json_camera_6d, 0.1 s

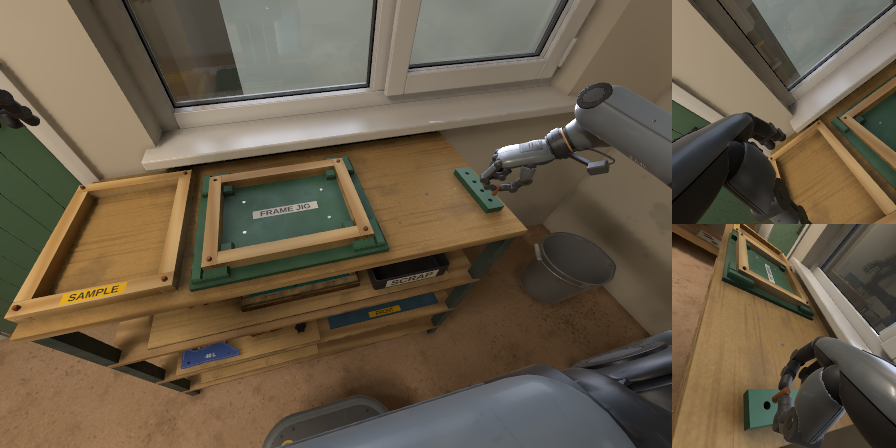R 389 -85 646, -5 63 78, -93 -30 19, 0, tips 17 35 107, 25 55 108, 6 44 68, -13 40 60. L -428 -104 330, 0 64 77, 24 74 -62, 96, tips 17 13 122, 29 -106 123, 6 -107 125, -18 -107 121. Base. Head -14 50. Camera 491, 0 -64 -77
{"right": {"position": [0.389, -0.085, 0.646], "rotation": [-0.353, 0.718, -0.600, -0.934, -0.303, 0.188], "gripper": 0.000, "thumb": [0.017, 0.035, 0.107], "index": [0.025, 0.055, 0.108], "middle": [0.006, 0.044, 0.068], "ring": [-0.013, 0.040, 0.060]}, "left": {"position": [-0.428, -0.104, 0.330], "rotation": [0.970, -0.186, 0.154, 0.242, 0.743, -0.624], "gripper": 0.096, "thumb": [0.017, 0.013, 0.122], "index": [0.029, -0.106, 0.123], "middle": [0.006, -0.107, 0.125], "ring": [-0.018, -0.107, 0.121]}, "base": [0.000, 0.000, 0.000], "head": [-0.243, 0.874]}

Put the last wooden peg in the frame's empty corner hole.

{"right": {"position": [0.361, -0.100, 0.630], "rotation": [-0.353, 0.716, -0.602, -0.934, -0.302, 0.188], "gripper": 0.000, "thumb": [0.018, 0.040, 0.105], "index": [0.025, 0.051, 0.106], "middle": [0.006, 0.044, 0.066], "ring": [-0.013, 0.041, 0.058]}, "left": {"position": [-0.428, -0.104, 0.330], "rotation": [0.970, -0.186, 0.154, 0.241, 0.744, -0.623], "gripper": 0.096, "thumb": [0.017, 0.013, 0.122], "index": [0.029, -0.106, 0.123], "middle": [0.006, -0.107, 0.125], "ring": [-0.018, -0.107, 0.121]}, "base": [0.000, 0.000, 0.000], "head": [-0.242, 0.873]}
